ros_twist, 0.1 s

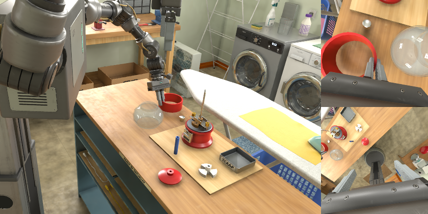R 379 -77 579, 0 0 -100, 0 -100 0, 110. L 459 523 55, 21 -37 -91, -87 -50 0, 7. Base. Camera 283 -896 828, 11 87 -49, 99 -7 8

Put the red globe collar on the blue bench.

right_twist: {linear: {x: 0.000, y: 0.000, z: 0.000}, angular: {x: 0.00, y: 0.00, z: 0.00}}
right_gripper: {position: 0.110}
left_twist: {linear: {x: 0.000, y: 0.003, z: -0.051}, angular: {x: 0.00, y: 0.00, z: 0.00}}
left_gripper: {position: 0.000}
cmd_vel: {linear: {x: 0.000, y: 0.000}, angular: {z: 0.00}}
